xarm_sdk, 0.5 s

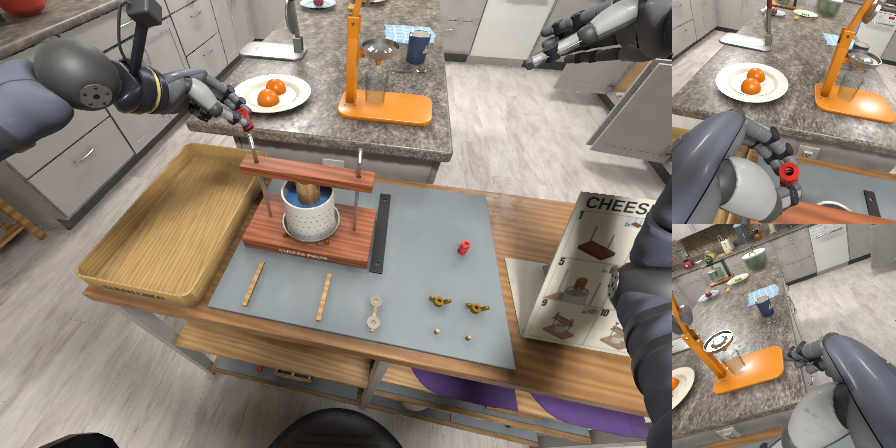R 587 -272 439, 44 69 -58, 85 -53 0, 96, tips 15 -12 123, 21 106 124, 4 106 125, -13 107 122, -28 104 102. L 591 187 323, 18 -68 -71, -97 -26 0, 12, tips 15 -32 124, 24 -59 125, 6 -60 125, -10 -42 56, -22 -41 51. Base. Head 2 51. Camera 127 3 596, 63 2 -77, 4 -100 0
right.set_servo_cartesian([587.4, -271.6, 439.4, 179.8, -54.8, 57.8])
right.set_gripper_position(850)
right.move_thumb(14.9, -12.1, 123.1)
right.move_index(21.1, 105.7, 124.2)
right.move_middle(4.0, 106.3, 125.3)
right.move_ring(-12.5, 106.7, 121.6)
right.move_little(-28.1, 104.4, 102.2)
left.set_servo_cartesian([590.5, 187.0, 322.8, -179.6, -45.0, -75.5])
left.set_gripper_position(109)
left.move_thumb(15.0, -32.4, 124.3)
left.move_index(23.7, -59.1, 124.9)
left.move_middle(6.4, -60.4, 125.5)
left.move_ring(-10.3, -41.8, 56.1)
left.move_little(-21.8, -41.4, 51.0)
base.move(0.0, 0.0, 0.0)
head.move(2.2, 50.6)

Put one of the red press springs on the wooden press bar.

right.set_servo_cartesian([587.1, -272.0, 439.5, 179.8, -54.8, 57.8])
right.move_thumb(14.9, -12.0, 123.1)
left.set_servo_cartesian([590.0, 186.8, 320.7, -179.0, -40.5, -75.9])
left.set_gripper_position(1)
left.move_thumb(15.4, -42.9, 121.1)
left.move_index(22.6, -54.3, 124.1)
left.move_middle(5.9, -54.1, 122.5)
left.move_ring(-10.5, -42.0, 56.0)
left.move_little(-21.3, -41.4, 50.8)
head.move(2.3, 50.6)
